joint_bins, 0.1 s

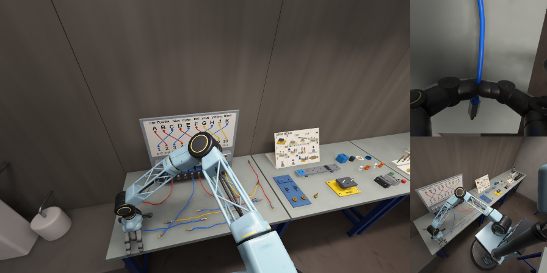R joints -9 77 57 99 -81 55 -79, 509 499 44, 0 1 -100, -100 0 0, 0, tips 0 -11 157, 30 95 176, 0 7 158, -30 103 173. Torso joints 692. Base. Head -9 36. Camera 27 190 1010, 80 -12 -58, -15 -99 0

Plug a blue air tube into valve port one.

128 128 128 128 128 128 128 0 128 128 128 128 128 128 128 128 128 128 128 128 128 128 128 128 128 128
